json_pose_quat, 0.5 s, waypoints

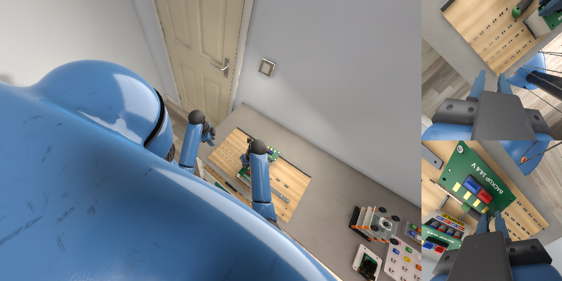R 415 64 98, 0 0 -100, -81 59 0, 17. L 377 293 155, 20 -26 -95, -78 -62 0, 30. Base. Camera 79 43 874, 36 32 -88, 66 -75 0
{"right": {"position": [0.415, 0.064, 0.098], "rotation": [0.002, -0.451, 0.892, 0.001], "gripper": 0.017}, "left": {"position": [0.377, 0.293, 0.155], "rotation": [0.073, 0.888, -0.430, 0.148], "gripper": 0.030}, "base": [0.000, 0.000, 0.000]}

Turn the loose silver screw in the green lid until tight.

{"right": {"rotation": [0.001, -0.591, 0.807, 0.001], "gripper": 0.015}}
